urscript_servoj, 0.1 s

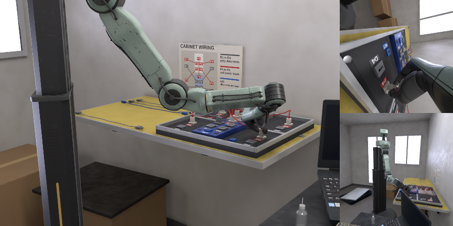R joints 17 28 68 55 -106 -151, 654 22 60, 53 45 -72, -65 76 1, 3, tips 21 40 149, 21 70 150, 9 54 76, -14 52 68. Torso joints 731. Base. Camera 61 -1481 531, 15 96 -24, 99 -16 -2
servoj([0.2964, 0.4937, 1.1916, 0.9681, -1.8496, -2.6316])
rq_move(248)
set_thumb([0.021, 0.040, 0.149])
set_index([0.021, 0.070, 0.150])
set_middle([0.009, 0.054, 0.076])
set_ring([-0.014, 0.052, 0.068])
set_torso([0.731])
set_base([0.000, 0.000, 0.0000])

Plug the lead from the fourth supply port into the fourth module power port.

servoj([0.3014, 0.5017, 1.1475, 0.9804, -1.8292, -2.6373])
rq_move(255)
set_thumb([0.027, 0.079, 0.131])
set_index([0.030, 0.031, 0.129])
set_ring([-0.014, 0.051, 0.067])
set_base([0.000, 0.000, -0.0001])
